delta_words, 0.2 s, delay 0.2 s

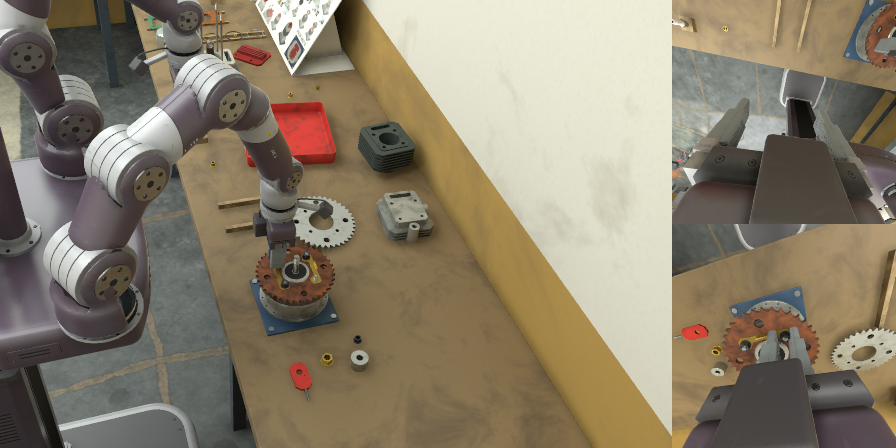R -25 1090 1032, 0 100 0, -25 0 97, 18. L -213 892 1213, 0 100 1, 32 0 -95, 94. Base. Camera 1199, 6 69 72, 100 -9 0

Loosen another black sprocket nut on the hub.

R up 8 away 1 cw 11 L right 0 B500500500
